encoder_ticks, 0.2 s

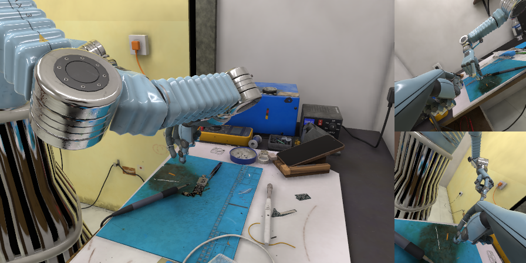R joints 27 50 -28 84 102 -86 -84, 389 -184 59, -9 -4 -100, -24 97 -1, 0, tips 16 71 127, 17 106 127, 7 69 82, -9 63 71, -20 61 62. L joints 16 57 -51 134 21 -33 37, 348 11 115, 0 -24 -97, -68 71 -18, 0, tips 34 -119 85, 32 -167 127, 6 -62 69, -9 -58 63, -21 -57 57. Torso joints 420. Camera 183 -772 378, 37 84 -39, 91 -40 -1
2356,2613,1726,3004,3209,1074,1087,0,16,71,127,17,106,127,7,69,82,-9,63,71,-20,61,62,2229,2700,1470,3578,2286,1667,2464,0,34,-119,85,32,-167,127,6,-62,69,-9,-58,63,-21,-57,57,420

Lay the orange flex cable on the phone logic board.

2408,2597,1671,2976,3215,1021,1029,0,16,71,126,17,106,127,7,69,81,-10,64,71,-20,61,63,2229,2701,1470,3579,2287,1667,2464,0,34,-119,85,32,-167,127,6,-62,69,-10,-59,62,-21,-57,57,419
